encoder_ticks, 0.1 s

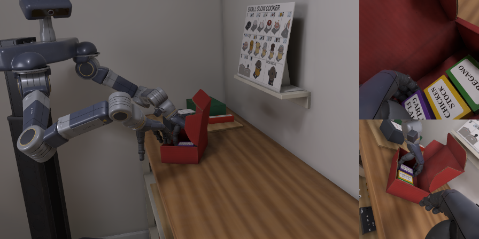R joints 55 64 -56 72 95 -88 -61, 537 -267 986, 6 17 -98, 34 93 18, 96, tips 15 -12 123, 21 105 124, 4 106 125, -13 107 122, -28 104 102. L joints 19 57 -74 83 24 -78 57, 578 43 882, 0 1 -100, -100 0 0, 67, tips 15 -5 125, 21 -86 126, 4 -86 126, -12 -86 122, -27 -83 109. Torso joints 580. Base. Camera 933 -1383 1421, -25 93 -28, 97 24 -6
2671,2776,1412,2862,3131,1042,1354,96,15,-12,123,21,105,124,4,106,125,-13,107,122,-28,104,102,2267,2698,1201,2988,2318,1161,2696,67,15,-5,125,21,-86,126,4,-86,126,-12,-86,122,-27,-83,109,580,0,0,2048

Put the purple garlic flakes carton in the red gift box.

2671,2776,1412,2862,3131,1042,1354,96,15,-11,123,21,106,124,4,107,125,-13,107,122,-28,104,102,2267,2698,1201,2988,2318,1160,2696,70,15,-3,125,21,-89,126,4,-89,126,-12,-89,122,-27,-85,109,580,0,0,2048
